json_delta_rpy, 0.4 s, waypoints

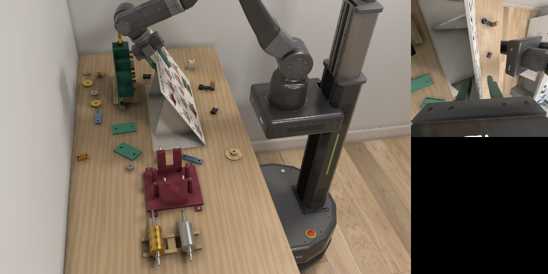R 522 -90 222, -49 14 -86, -87 1 50, 36. Base. Camera 637 1260 1097, -15 -73 -67, -98 19 2

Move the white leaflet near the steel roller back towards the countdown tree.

{"arm": {"position": {"x": 24.2, "y": -7.0, "z": 55.9}, "rotation": {"roll": -0.2, "pitch": -2.3, "yaw": -0.2}}, "base": {"forward": 0.0, "left": 0.1, "turn_left": 0.0}}
